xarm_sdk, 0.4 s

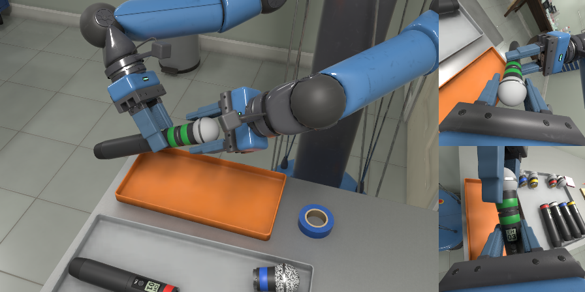R 369 -348 128, 48 56 -68, 87 -19 46, 35. L 365 -287 151, -17 -82 -55, -77 -24 60, 47. Camera 882 -159 645, -70 -12 -70, -17 98 0
right.set_servo_cartesian([369.1, -348.1, 128.2, 145.8, -34.9, 98.9])
right.set_gripper_position(318)
left.set_servo_cartesian([365.2, -287.2, 151.3, 132.8, -35.8, -39.9])
left.set_gripper_position(427)

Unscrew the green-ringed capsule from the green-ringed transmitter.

right.set_servo_cartesian([368.2, -349.4, 128.5, 145.8, -34.8, 99.1])
right.set_gripper_position(230)
left.set_servo_cartesian([365.0, -287.0, 153.0, 131.3, -35.0, -38.5])
left.set_gripper_position(563)
